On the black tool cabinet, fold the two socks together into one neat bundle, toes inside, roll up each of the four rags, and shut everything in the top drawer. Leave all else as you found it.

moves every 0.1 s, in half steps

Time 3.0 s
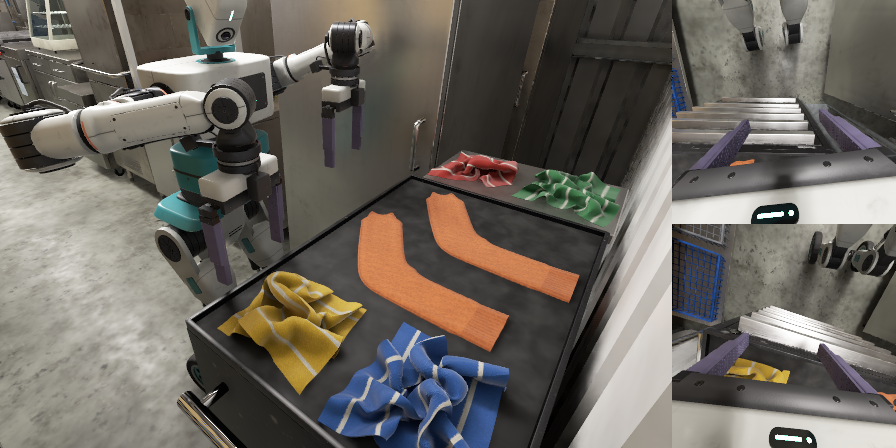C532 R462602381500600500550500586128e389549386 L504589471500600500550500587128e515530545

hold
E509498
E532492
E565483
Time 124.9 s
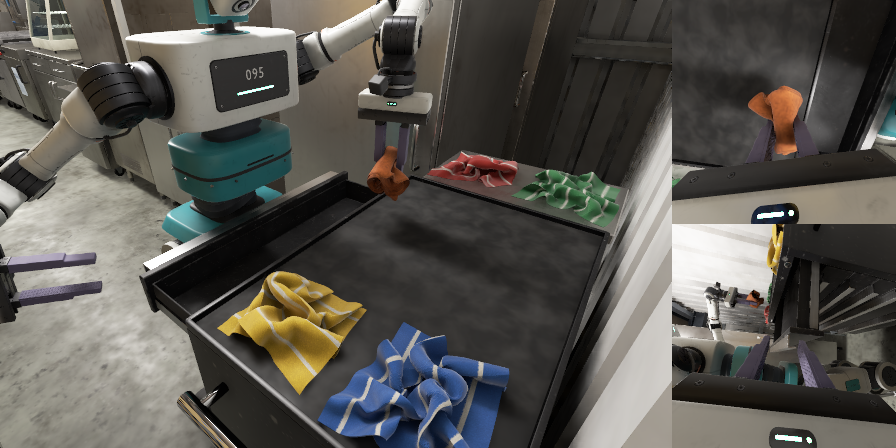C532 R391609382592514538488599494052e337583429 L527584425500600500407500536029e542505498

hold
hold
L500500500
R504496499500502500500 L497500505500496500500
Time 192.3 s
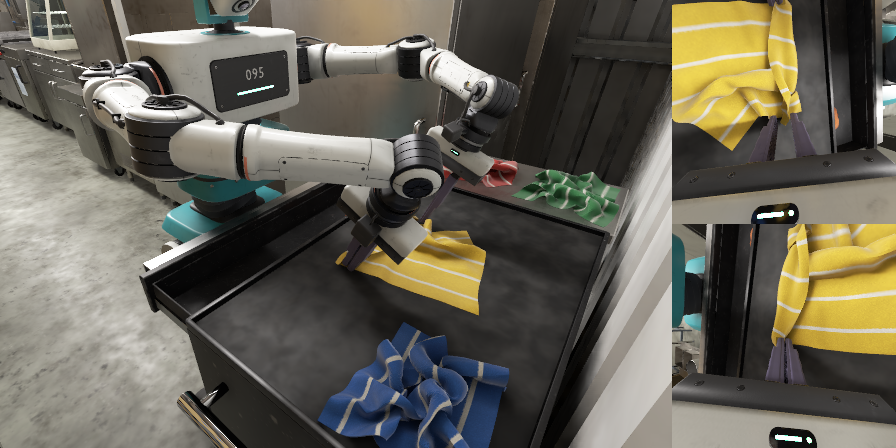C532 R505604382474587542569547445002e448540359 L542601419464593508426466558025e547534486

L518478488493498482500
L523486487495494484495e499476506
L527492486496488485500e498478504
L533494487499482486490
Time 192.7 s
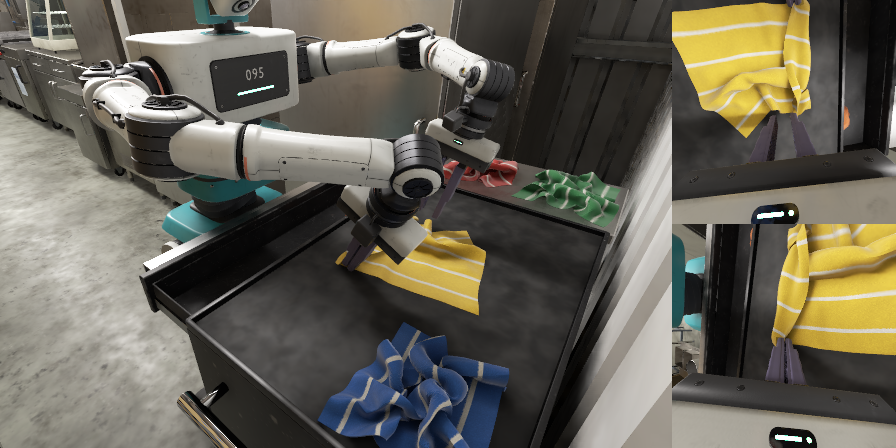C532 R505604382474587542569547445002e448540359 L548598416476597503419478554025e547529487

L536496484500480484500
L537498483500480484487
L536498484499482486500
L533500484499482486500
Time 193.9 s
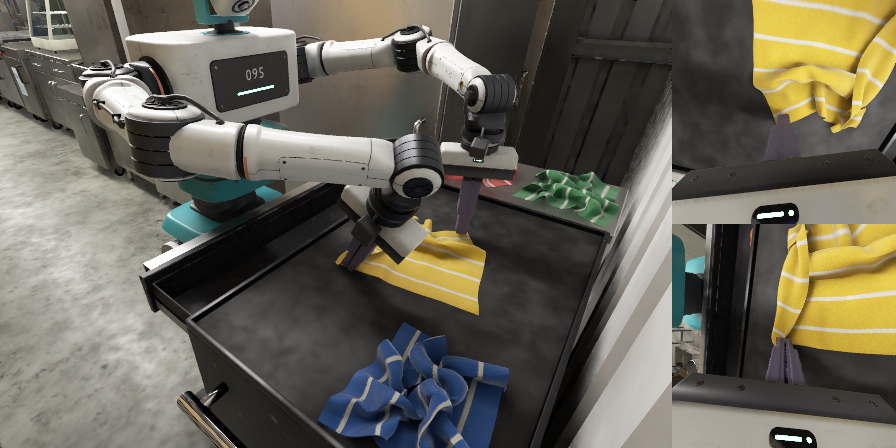C532 R505604382474587542569547445002e448540359 L563605408500600500403500523000e543528480

hold
hold
L500506500
L500510500
L500512500
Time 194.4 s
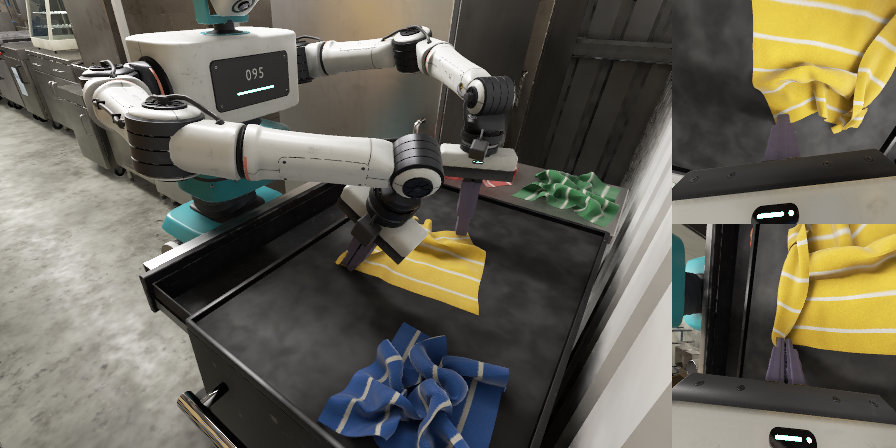C532 R505604382474587542569547445002e448540359 L563606408500600500403500523000e544529480

L500512500
hold
hold
hold
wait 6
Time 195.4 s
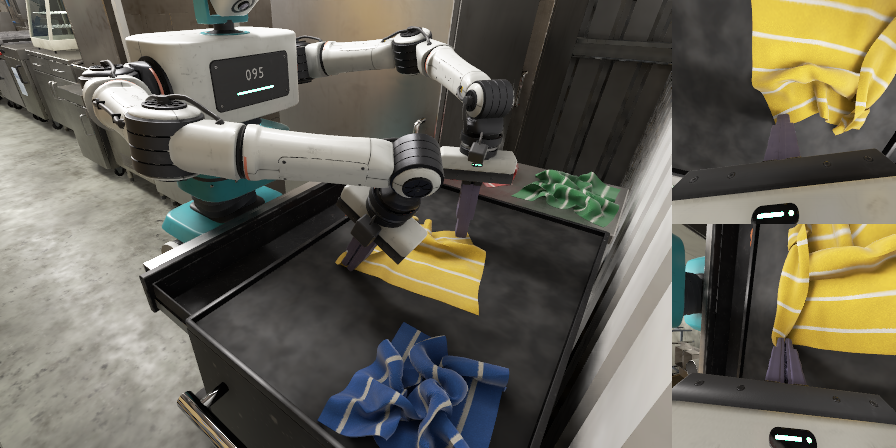C532 R505604382474587542569547445002e448540359 L563607408500600500403500523000e544530480

L505504503499506498500
L513504507500512497500
L522504508499518496500
L526504507499524496500
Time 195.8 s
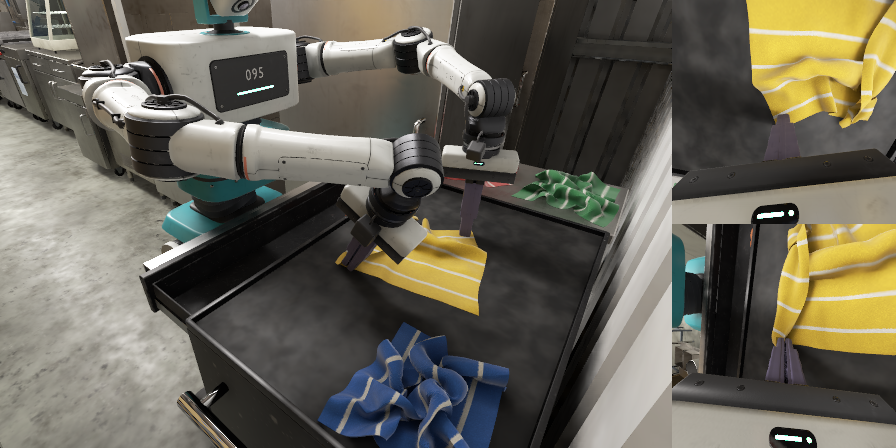C532 R505604382475587542569547445002e448540359 L566607409502600499406503534000e544529481

L528504506498526494500
L528506503498526494500
L526506500498526494500
L526506497498526494500
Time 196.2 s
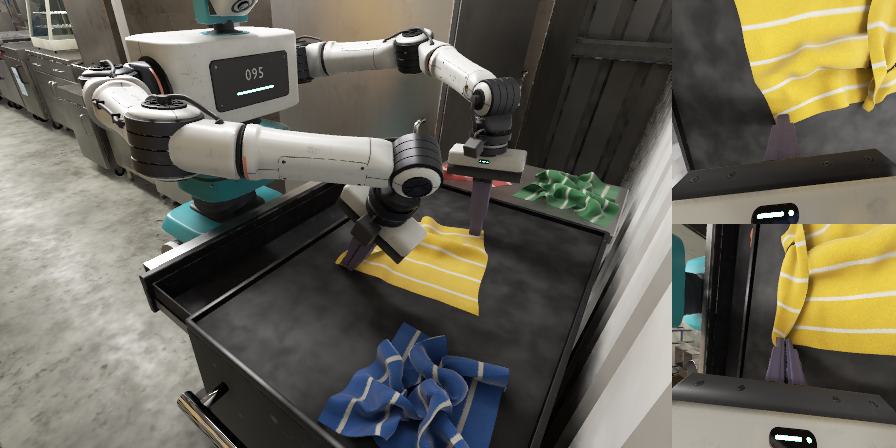C532 R505604382475587542569547445002e448540359 L572606409506600496415507551000e545530483

L526506494498526494500
L527506492496526495500
L525506490496528495500
L527506489498526494500
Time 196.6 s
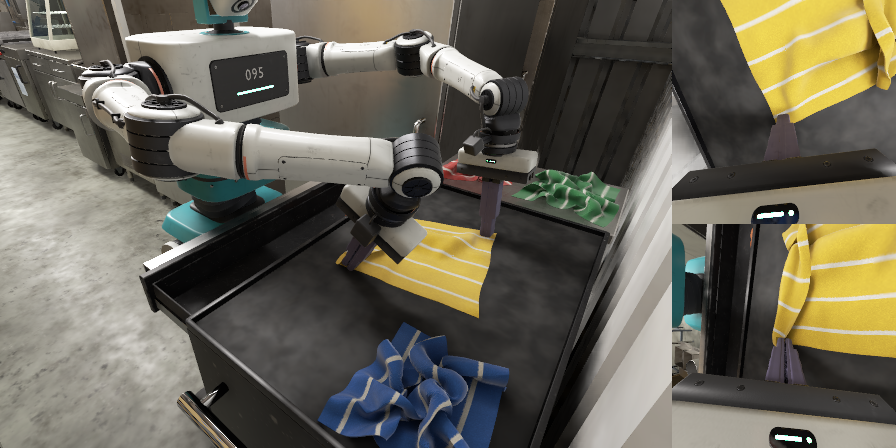C532 R505604382475587542569547445002e448540359 L577606407508599492427512567000e545531483

L521506488498522494500
L515506490497516497500
L509506495499510498500
hold
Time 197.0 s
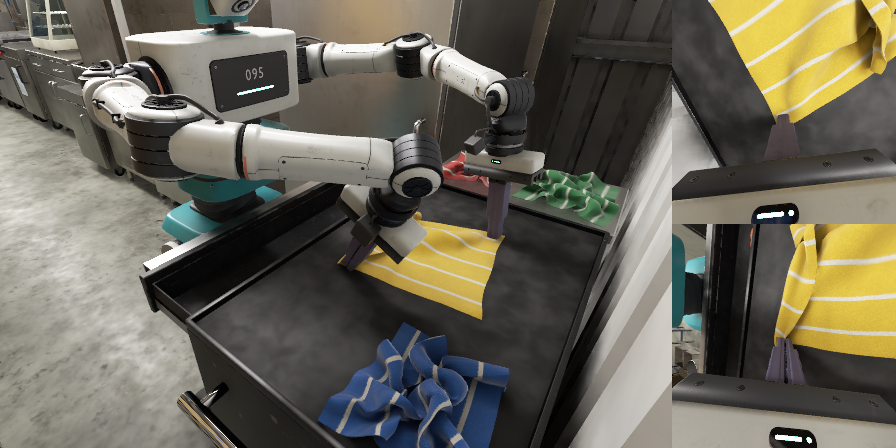C532 R505604382475587542569547445002e448540359 L580606406509599490434514574000e545532482

L502506499
hold
L500504500
L497490503
L489472506500498500500
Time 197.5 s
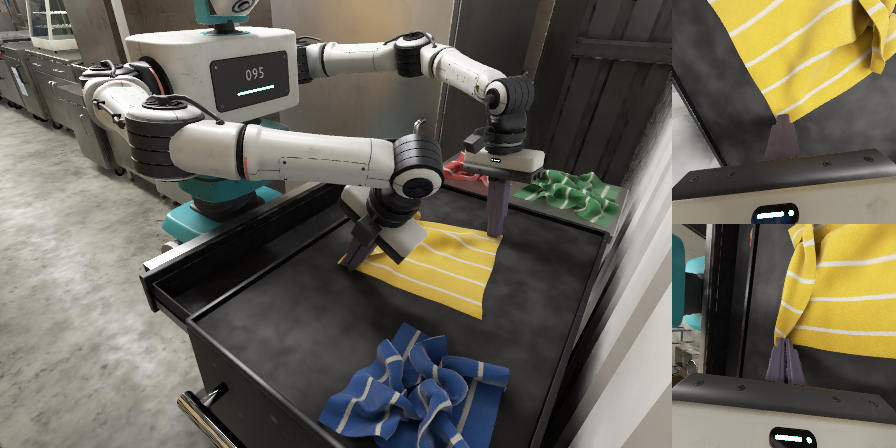C532 R505604381474587542569547445002e448540359 L579605406510599490434514574000e545532482

L473460511498488504500
L456460515499480508500
L440466518500476510500
L428472519500476510500
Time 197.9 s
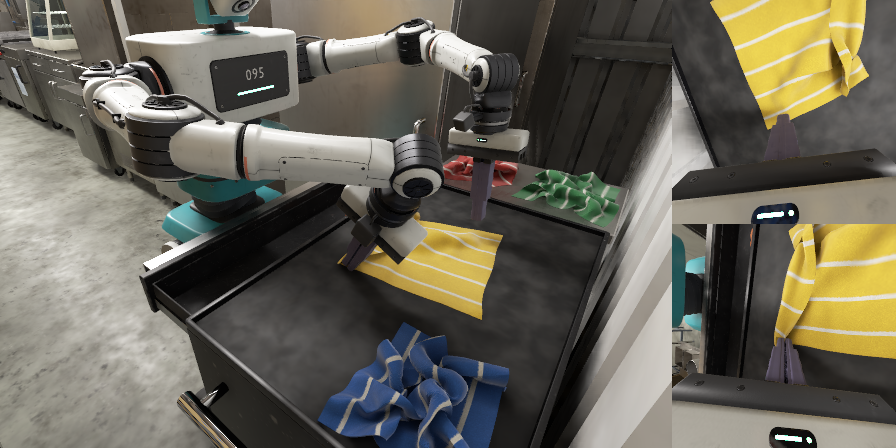C532 R505604382474587542569547445002e448540359 L568597409506599490423511563000e547526488

L424482523500476510500
L425492525500478510500e505480529
L422500527502480509500e503480526
L417504531503484507500
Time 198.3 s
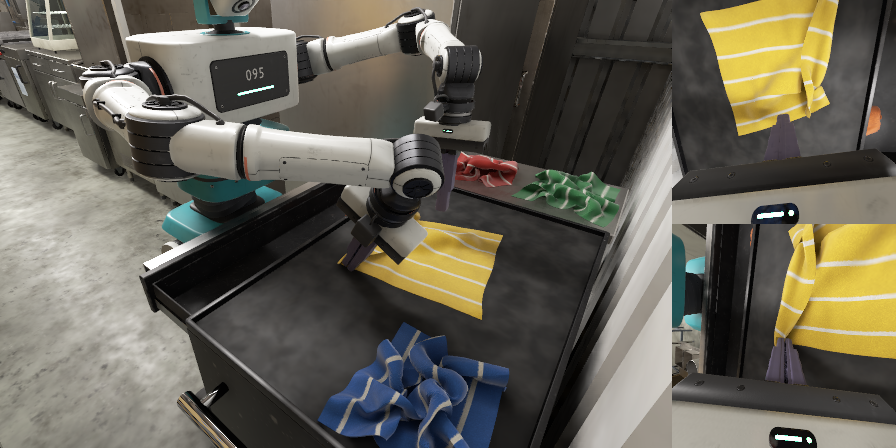C532 R505604382474587542569547445002e448540359 L551595415501600491413506550000e548521495

L421508530503484507500
L432512527503484507500
L451520519502488506500
L469530509504492505500
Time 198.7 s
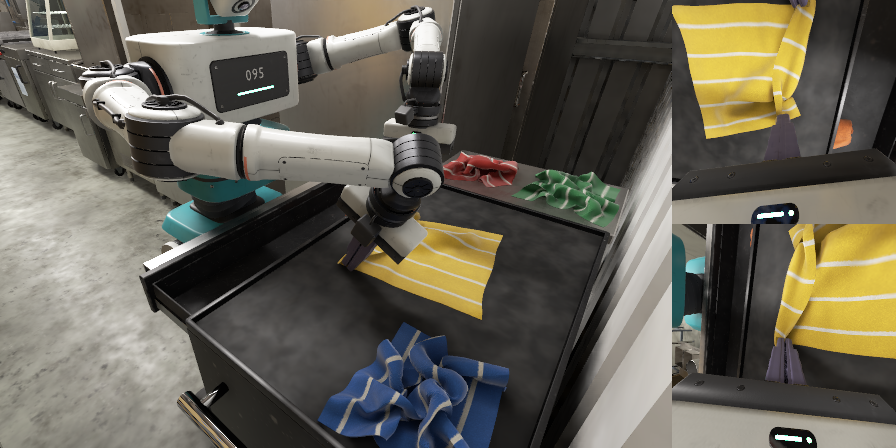C532 R505604382474587542569547445002e448540359 L538599420498600493409501541000e548520499

L485542504503496503500
L493546501
L497530503
hold
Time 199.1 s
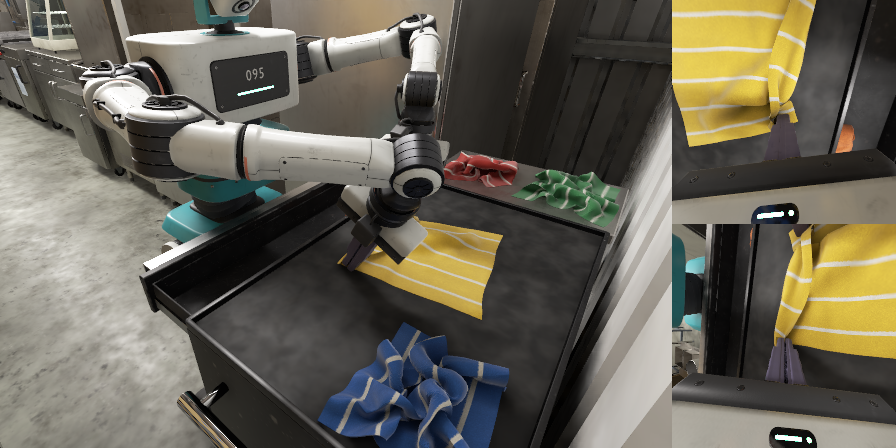C532 R505604382474587542569547445002e448540359 L536606420498600494408500540000e549524497

hold
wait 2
L502502499
L502504499
L500506500
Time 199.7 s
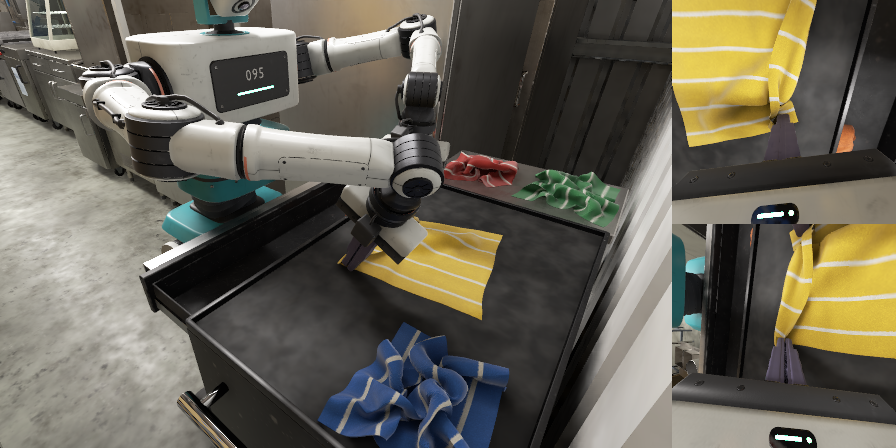C532 R505604382474587542569547445002e448540359 L536606420498600494408500540000e549524497

L500506500
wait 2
L500506503500502500500
L501506507500506500500
L503506513501510502500
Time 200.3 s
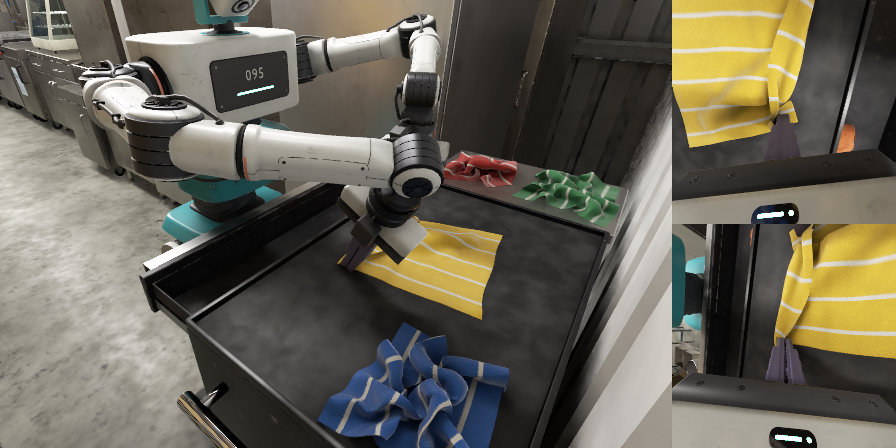C532 R505604382475587542569547445002e448540359 L536606421498600493409501542000e549524498

L504506517501512502500
L504506517500514500500
L504506517500514500500
L504508517501514502500
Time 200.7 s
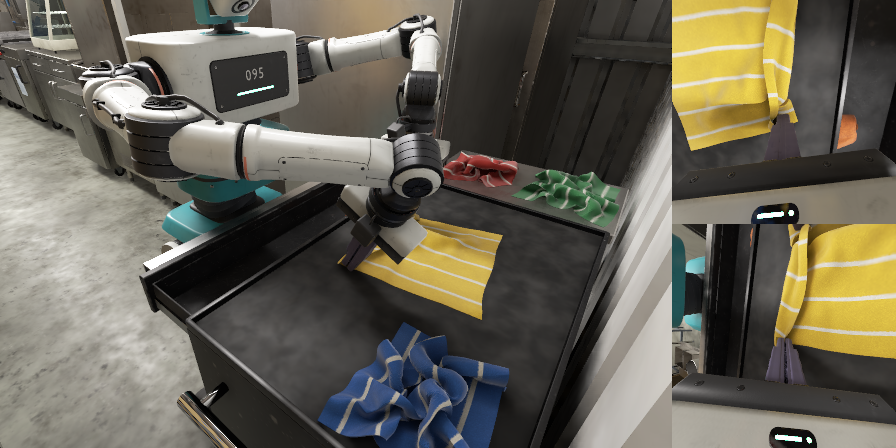C532 R505604382475587542569547445002e448540359 L537606424497600493414501550000e550525501

L504508517503514500500
L503508520503514500500
L503508520501514502500
L505508519501514502500
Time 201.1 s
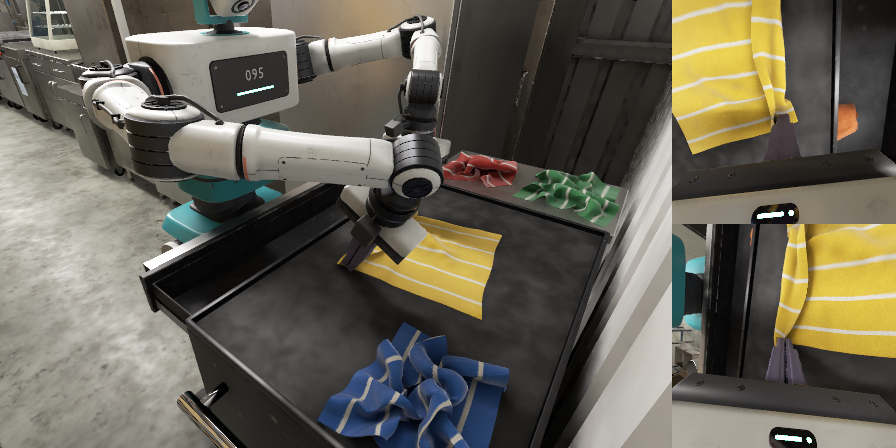C532 R505604382475587542569547445002e448540359 L538606427496600494419500559000e551525504

L504508517501514502500
L503508516500510500500
L501508514502508499500
hold
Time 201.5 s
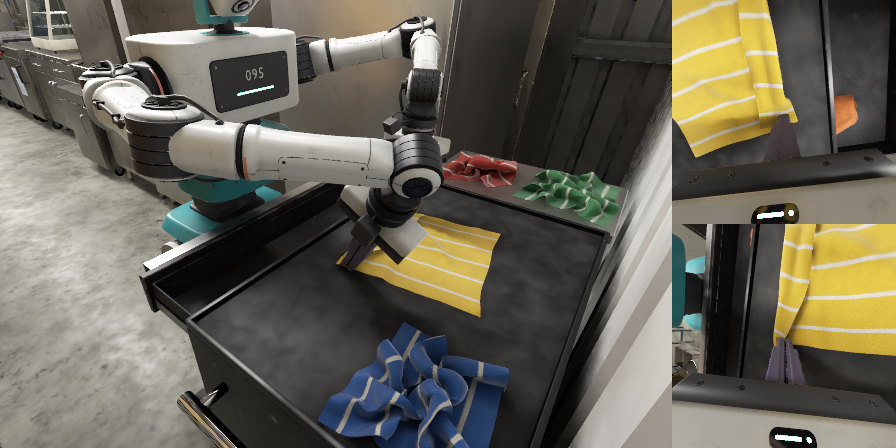C532 R505604382475587542569547445002e448540359 L538606430496600494424501565000e551525507

hold
hold
R502500499500500500510 L501508504501500502500
R503500497499500498500 L500508503500500503500
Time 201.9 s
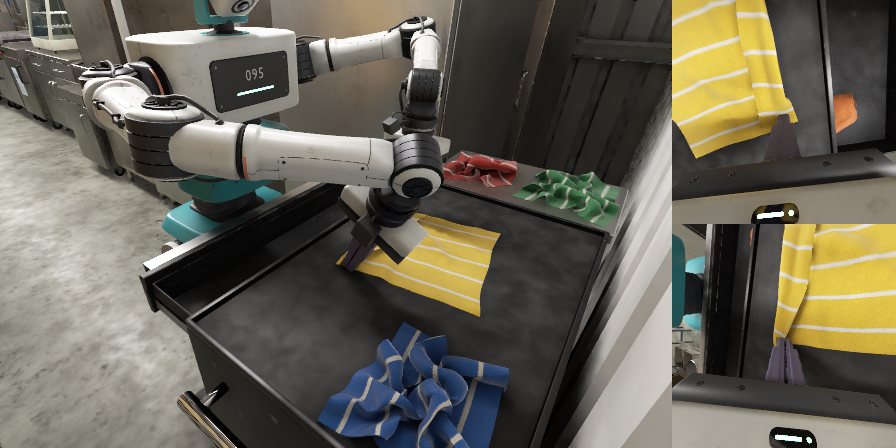C532 R505604381475587542569547445002e448540359 L538606430495600494425500566000e551525507

R505498496497500497500 L501504502
R506496495496500495519 L501500502500498503500
R508496494496500495500 L500496500
R508494494496500495507 L500492500497498503510
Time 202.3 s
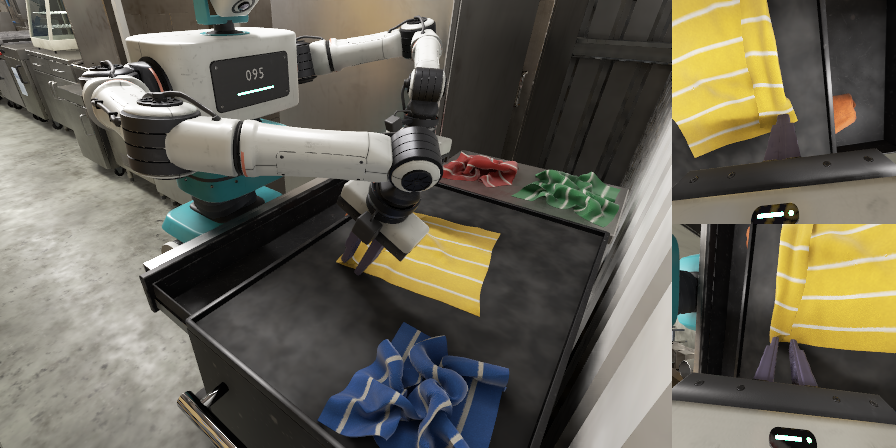C532 R507603380478589540571543444025e447539359 L538606430494600493424500565000e551526508

R509492492495500494500 L499486498495498504508
R512488493494500489500 L497484497495498504515
R515480493493500485500 L496480495495496504500
R516474495491502482504 L494476492494496505513
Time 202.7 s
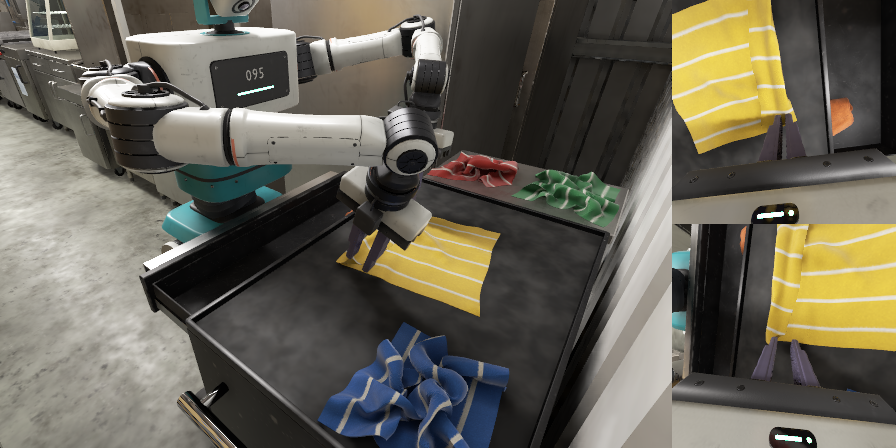C532 R510600379486593535574533442029e445536357 L538602429491599489422500563009e551525510

R514478504489502480500 L491478492494496505500
R511484514488498482503 L491482489495496504508
R509490531488496482500e476478489 L489486483496496501500
R512494547488496482500 L485488478496496501505
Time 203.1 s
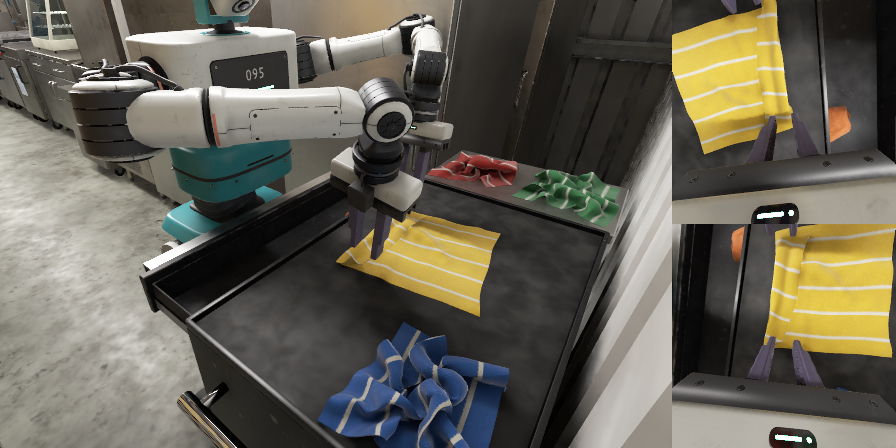C532 R512597384500597526579516440032e439531354 L535598426489598485421501561033e551524511

R507496556488496482500 L482490478496496501500
R504496553488496482504 L487492480496494501503
R499500540487496484500 L490496488
R493504526491498489500 L493502495498498501500
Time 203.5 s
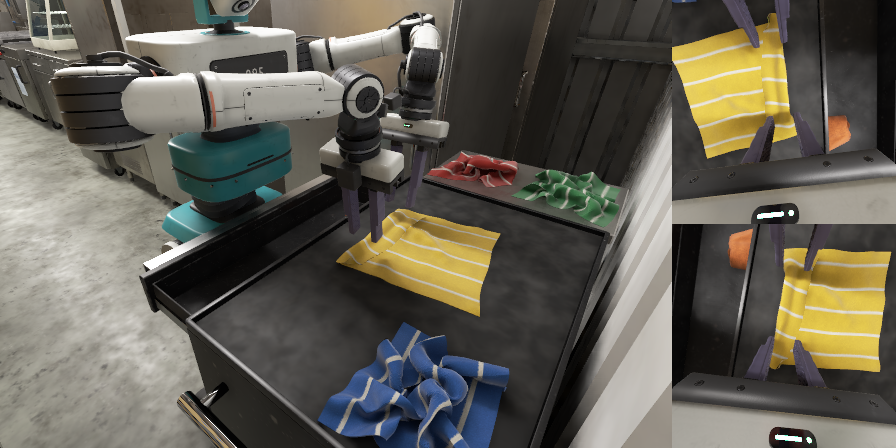C532 R513596394512598516581500442036e436528353 L533596423489598483419501558036e551524509

R493506513 L494508499e499496498
R494510505 L497510503
R497508503 L497506503
hold
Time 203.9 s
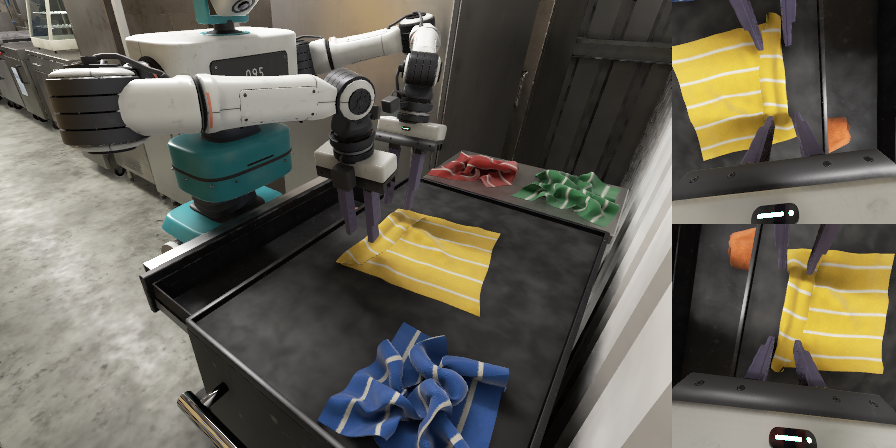C532 R512598395513598516581499442036e435528352 L532598423489598482419501558036e551523509

hold
hold
R498506501499500498500 L498506501
R495512504 L495512504
R495518504 L494518505499500498500
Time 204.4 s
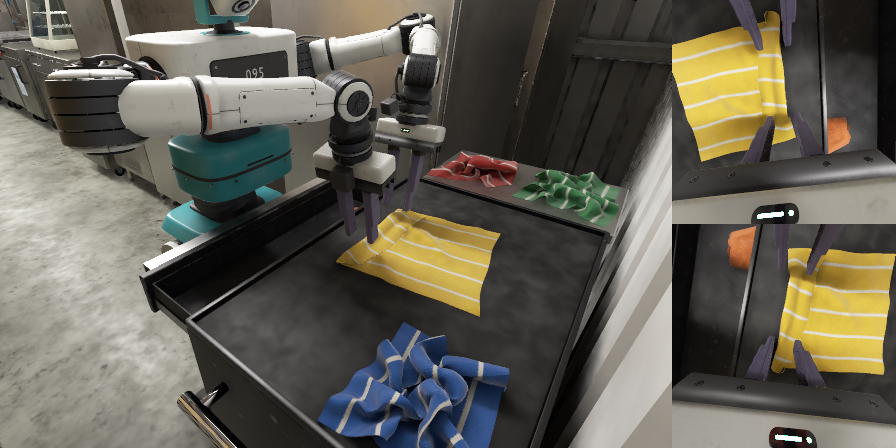C532 R511599395513598515581498442036e435529352 L531599423489598482418501558036e551524509

R495522504 L495522504
R497524503 L497524503
R500524500 L498524501
R500522500 L500522500
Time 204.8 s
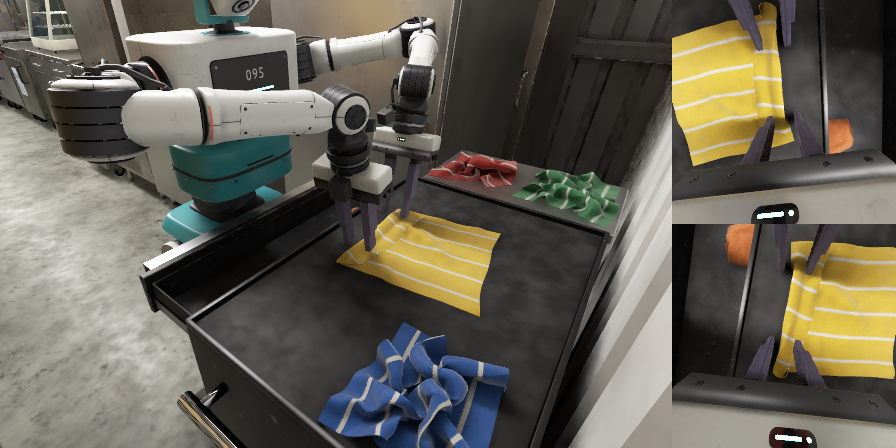C532 R511604396513598515581498442036e435531352 L531604424490598482418502558036e552526509

R500516500 L500516500
L500508500
hold
hold
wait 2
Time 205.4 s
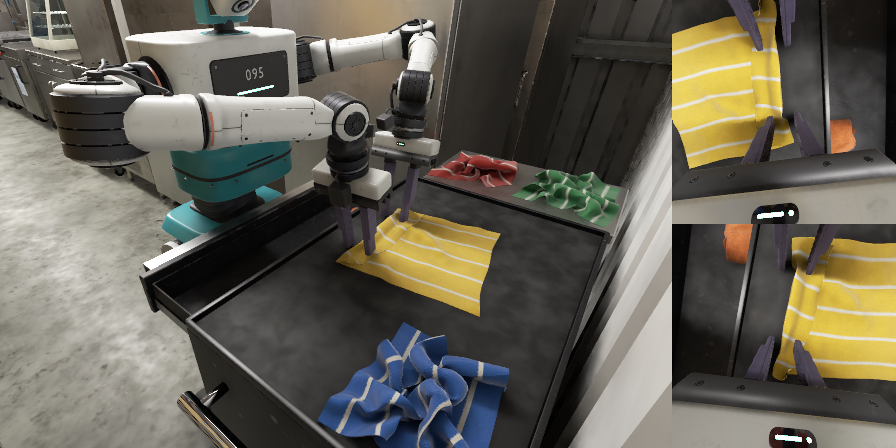C532 R511606396513598515581498442036e435532352 L531606424490598481419503558036e552527509

L501502502
hold
R499500498500500500492 L500502500500500500492
R502500496 L502502499
R506500495500500500483 L505502496500500500484
R509500495 L508502494
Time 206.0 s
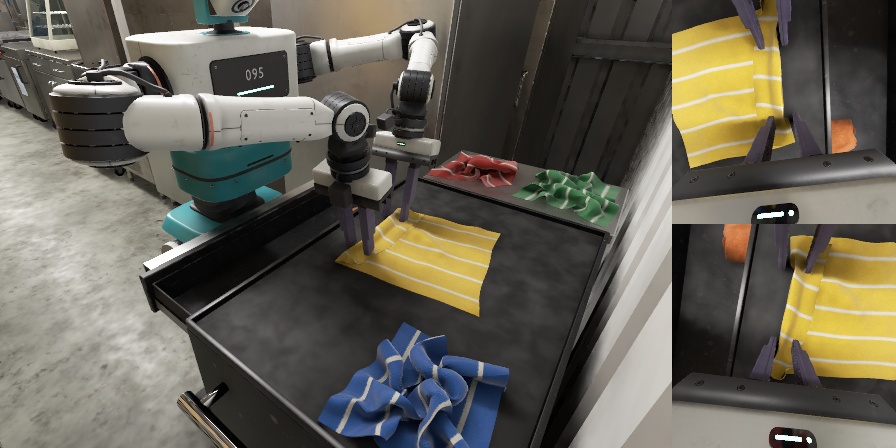C532 R511606395514598515581498442019e435532352 L531606424490598481419503558022e552527509

R509500495500500500492 L508502494501500502490
R509500495 L509504495
R508502494500500500494 L509504495500500500494
R508502494500500500494 L509504495500500500494
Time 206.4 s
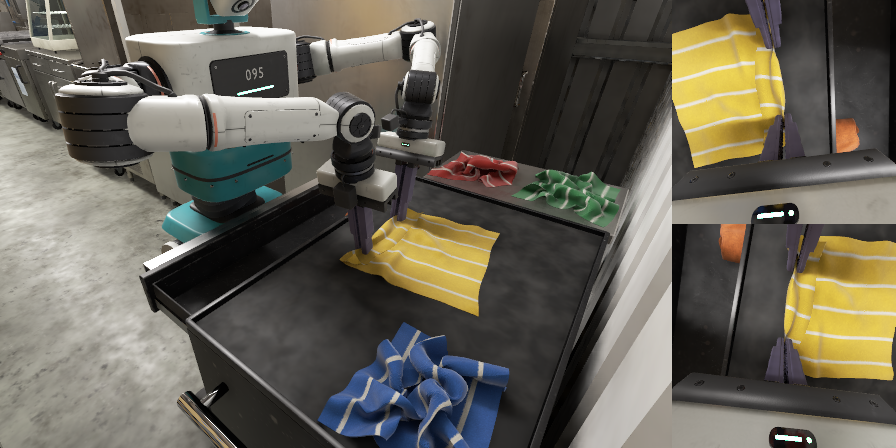C532 R513606394514598515581498442002e436532352 L533606422490598481419502558005e552527508

R508500494 L508504494
L506504495
hold
R502502499
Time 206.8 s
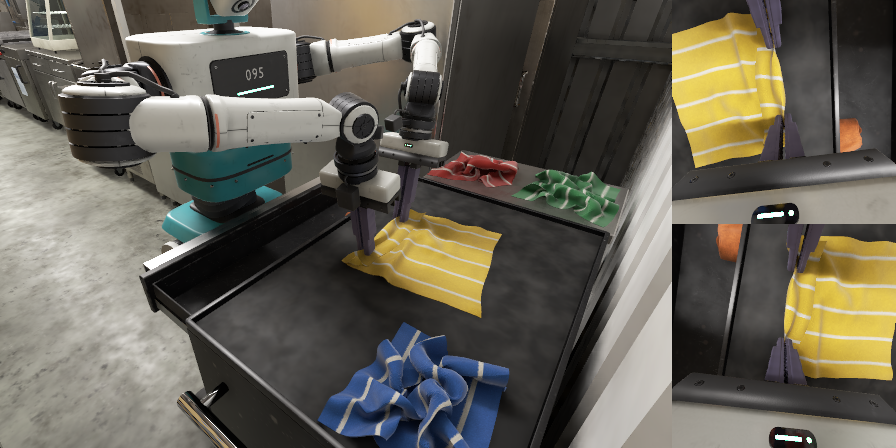C532 R514606393514598515581498442002e436532353 L534606422490598481418502558005e552528507

hold
hold
R497496503 L498498504502500499500
R492492506 L495494507
R488488510500500497500 L489490509
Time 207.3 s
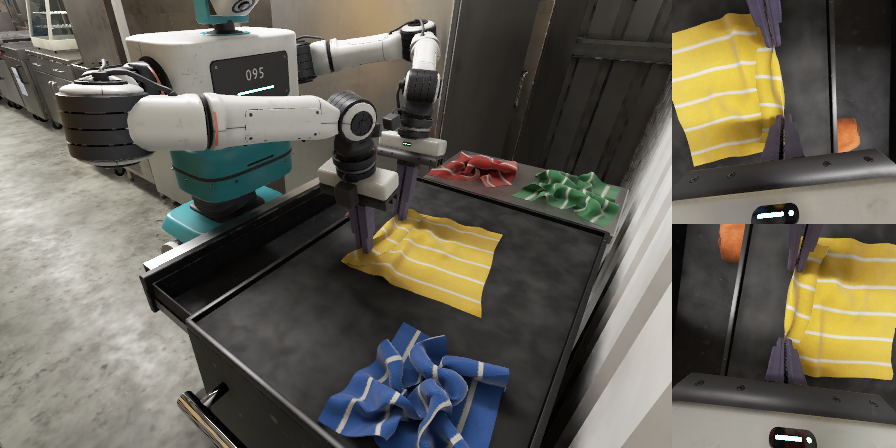C532 R513605394514598515581498442002e436532352 L533605423490598482418502558003e552527508

R483488511 L483490511500500500495
R480492513501500502500 L478492515501500502500
R481496515505500506500 L478494515504500505500
R488494510509500511500 L488494507509500511500
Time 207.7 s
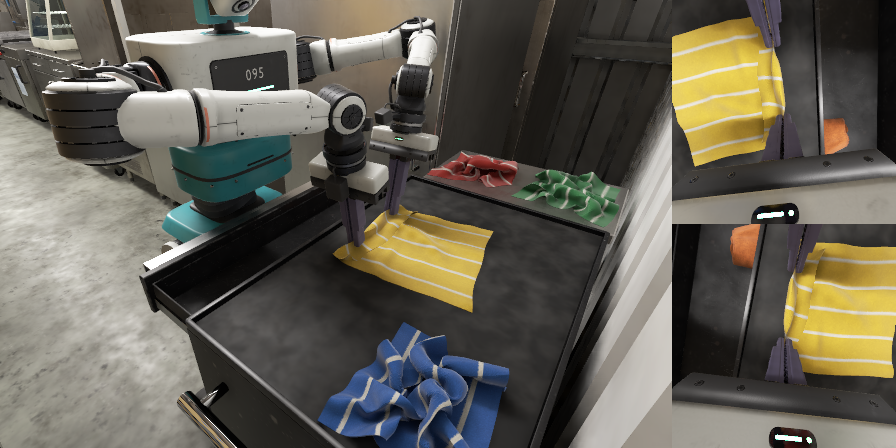C532 R509603397512598518581501442002e434531351 L529603426488598484418499558002e552526509

R496494501512500518500 L498492501514500517500
R505492496516498523500 L505492496516500523500
R511492494517498525500 L509492492516500523500
R512494493517500525500 L511494491517500525500
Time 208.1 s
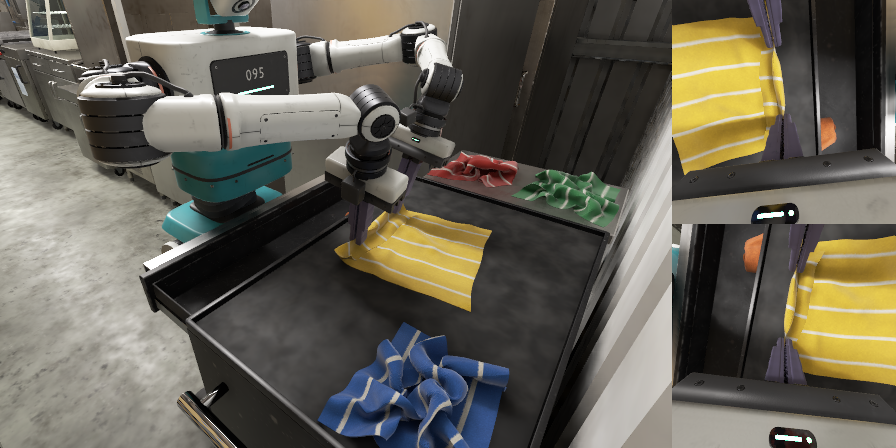C532 R510601396495596529580522444002e440533354 L530601424471596495420479556002e551528503

R514498492517500525500 L512498490517500525500
R517502489517500525500 L517502489519500523500
R520506487517500525500 L518506488519500523500
R519510485516500523500 L517508486516500523500
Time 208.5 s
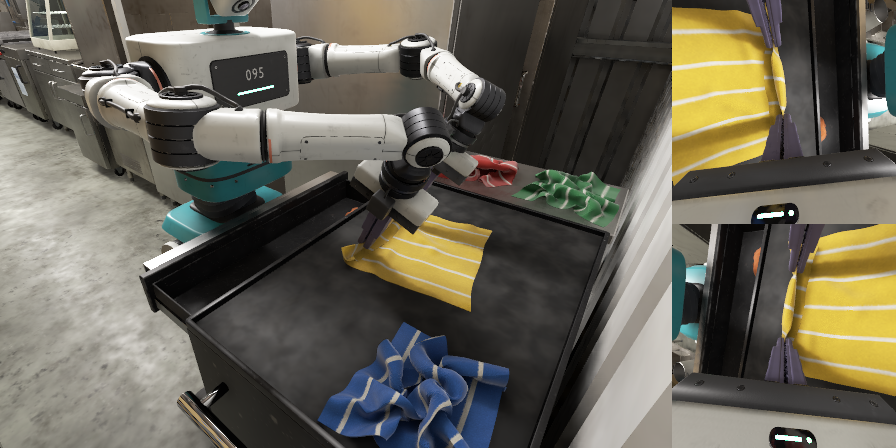C532 R514602394477588542574544449002e452538363 L534602422453588508427456552002e549534491

R517512486515500522500 L517510486515500522500
R516512487512500518500 L515512490514500517500
R509512492508502514500 L511512494510500512500
L505508496
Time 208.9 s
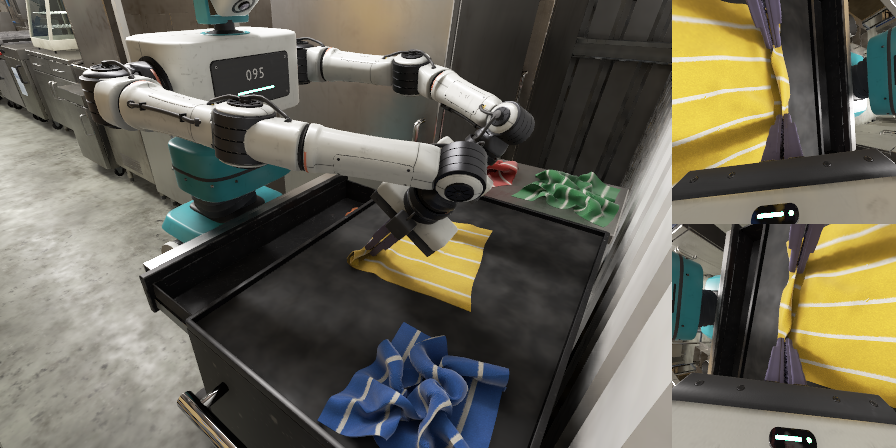C532 R516604392467580550567558453002e466544380 L536604420442580516433443548002e543541477

R500502497498500501500
R500500497 L500502500502500499500
hold
hold
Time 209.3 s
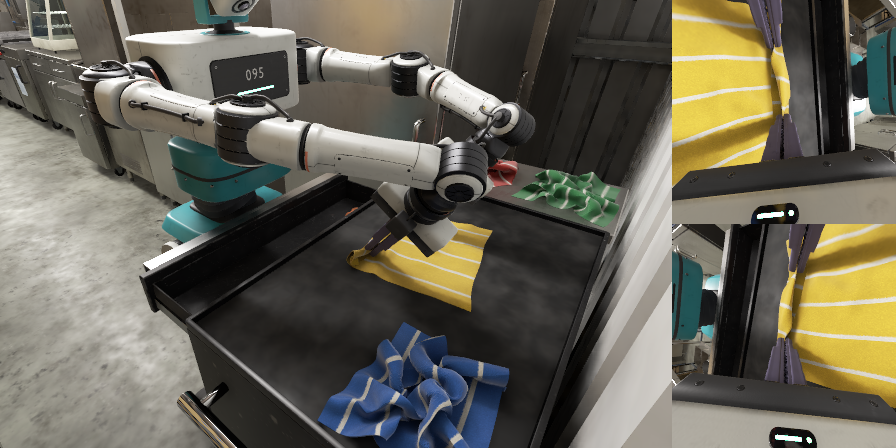C532 R516604392466580550567557453002e467544381 L536604420442580516433442547002e542541476

hold
hold
R503500497499500498505 L503500497499500498510
R505496496497500497513 L506498498497500497513
R506494495497500497500 L507494497496500495500
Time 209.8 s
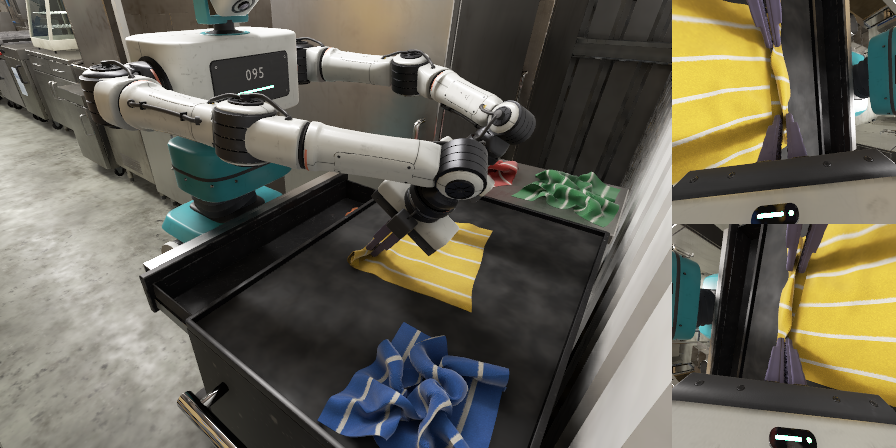C532 R517603391468581548568556452002e467544380 L537603420444581515433444548015e542541476

R509492495496500495519 L511492494495498494512
R511492494494500492500 L512494493494500492500
R509490492491500489500 L511490491491500489500
R509486492490500485500 L508486491490500485500
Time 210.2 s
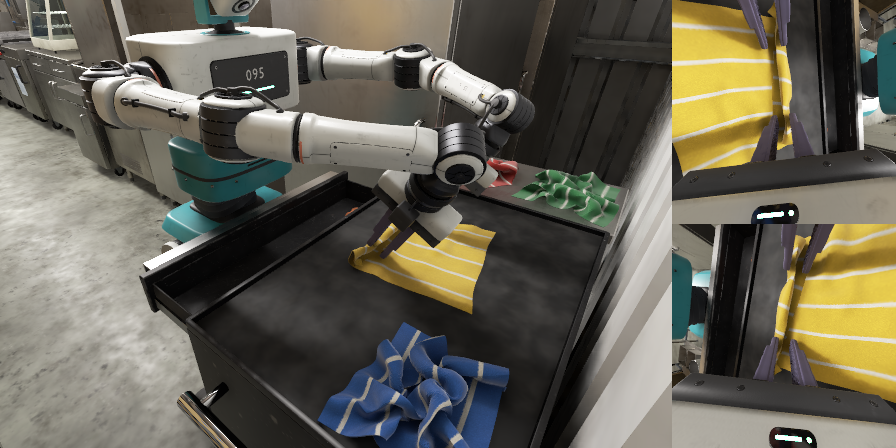C532 R519601390473586544572548449021e464541376 L539602418450586511428452551021e544538479

R509484492489500483506 L508486494488500482506
R506484495487500480500 L506486498485500481500
R500484500485500478506 L501484502484500480506e519462552
R489482509484500477500 L491482508484500477500
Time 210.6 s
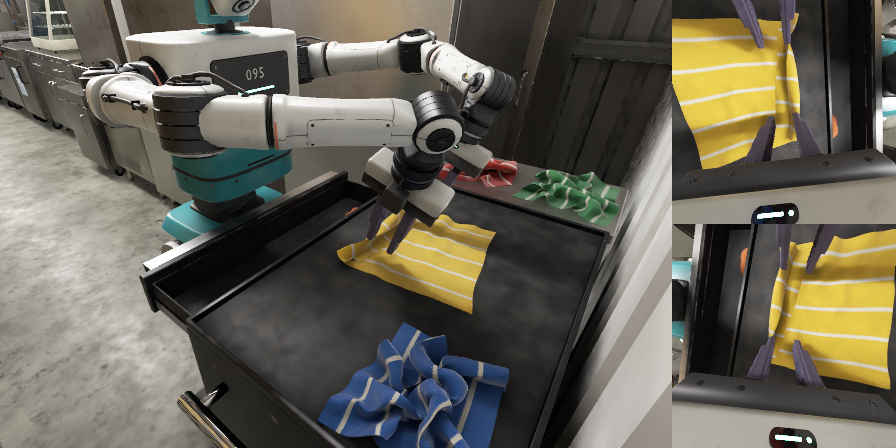C532 R520598390487593534578531445033e455535365 L540598418464593501422470555033e548531489

R480482513483500475504 L482480512483500475504
R478488515484500477500e436468459 L478486515482500478500
R481494515485500478500 L480494513484500480500
R484500513488500482500 L484500513488500482500
